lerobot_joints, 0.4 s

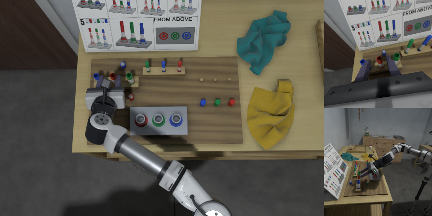R joints 57 93 -90 113 -136 63 69, 876 -6 125, 81 -1 -59, -1 -100 0, 44. Torso joints 542. Base. Camera 573 -183 1001, 23 1 -97, -3 -100 -2
{"j1.pos": 57.2, "j2.pos": 93.2, "j3.pos": -89.9, "j4.pos": 113.1, "j5.pos": -136.3, "j6.pos": 62.6, "j7.pos": 69.4, "grip.pos": 40, "t1.pos": 542.5, "forward.pos": 0.0, "left.pos": 0.0, "turn_left.pos": 0.0}

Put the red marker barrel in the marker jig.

{"j1.pos": 56.9, "j2.pos": 92.3, "j3.pos": -90.7, "j4.pos": 112.1, "j5.pos": -137.2, "j6.pos": 61.9, "j7.pos": 69.1, "grip.pos": 40, "t1.pos": 542.4, "forward.pos": 0.3, "left.pos": 0.0, "turn_left.pos": 0.0}
